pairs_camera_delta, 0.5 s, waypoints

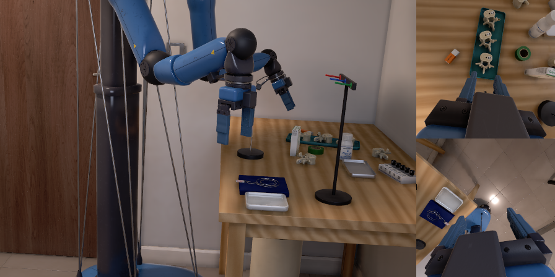R 66 -8 1299, -5 96 27, -59 19 -78, 94. L 346 -136 2207, 44 89 10, -27 24 -93, 40. Base. Camera 584, 5 -96 -27

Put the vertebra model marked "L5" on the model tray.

done
